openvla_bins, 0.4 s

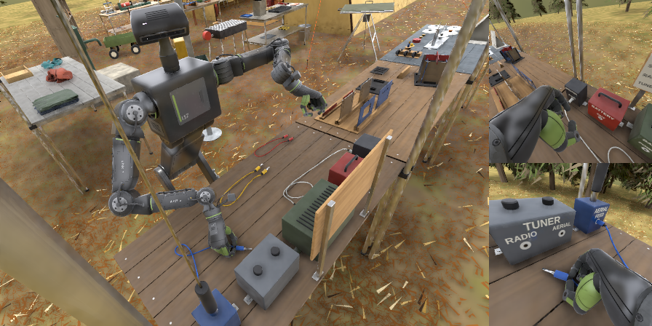R -33 316 920, 56 68 47, -18 65 -74, 0, tips 18 36 106, 19 56 108, 7 44 74, -10 40 66, -21 40 59. L 290 -190 1033, 22 95 22, -96 25 -14, 10, tips 17 -29 106, 17 -65 108, 6 -44 74, -10 -40 66, -22 -40 59. Base. Camera 827, -11 -75 -65

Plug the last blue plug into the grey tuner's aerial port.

127 126 126 128 128 128 0 128 130 127 128 126 127 128 128 125 128 128 125 129 128 126 128 128 128 128 128 128 28 128 128 128 128 128 128 128 128 128 128 128 128 128 128 128 128 128 128
